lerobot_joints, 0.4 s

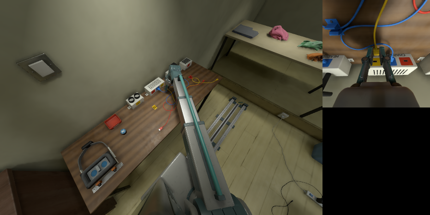R joints -52 89 136 136 9 -78 -40, 496 636 52, -1 25 -97, -100 -2 0, 16. Torso joints 593. Base. Camera 4 218 768, 37 37 -85, 70 -71 0
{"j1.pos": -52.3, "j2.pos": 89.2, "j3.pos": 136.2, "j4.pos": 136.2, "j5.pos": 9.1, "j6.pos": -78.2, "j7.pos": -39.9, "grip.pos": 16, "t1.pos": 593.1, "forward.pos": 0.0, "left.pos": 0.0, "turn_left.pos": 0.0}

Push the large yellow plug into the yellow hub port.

{"j1.pos": -53.2, "j2.pos": 89.0, "j3.pos": 146.4, "j4.pos": 146.4, "j5.pos": 8.7, "j6.pos": -77.6, "j7.pos": -38.1, "grip.pos": 0, "t1.pos": 593.1, "forward.pos": 0.0, "left.pos": 0.0, "turn_left.pos": 0.0}
